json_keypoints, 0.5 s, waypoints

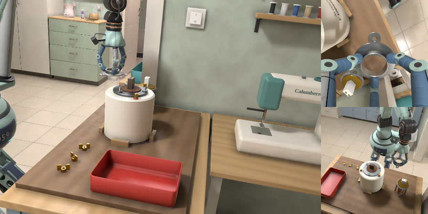R 365 231 208, 1 -1 -100, -53 85 -1, 50, tips 0 -33 146, 28 17 146, -28 16 146. Base. Camera 760 -838 494, -16 92 -36, 97 21 10
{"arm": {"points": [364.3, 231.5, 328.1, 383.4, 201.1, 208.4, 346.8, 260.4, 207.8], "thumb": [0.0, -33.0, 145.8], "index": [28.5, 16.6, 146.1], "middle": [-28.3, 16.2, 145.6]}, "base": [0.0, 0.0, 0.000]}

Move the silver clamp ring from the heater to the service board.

{"arm": {"points": [362.3, 232.0, 213.4, 377.2, 208.4, 93.5, 348.3, 255.2, 93.3], "thumb": [0.0, -19.7, 141.3], "index": [10.9, 6.1, 139.0], "middle": [-11.2, 6.3, 138.7]}, "base": [0.1, -0.1, 0.000]}
